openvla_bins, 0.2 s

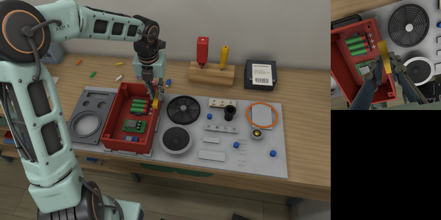R -33 -57 898, 9 57 82, 98 10 -18, 17. Base. Camera 862, -9 -56 -82

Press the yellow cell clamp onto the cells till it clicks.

96 121 147 128 128 128 17 128 128 128
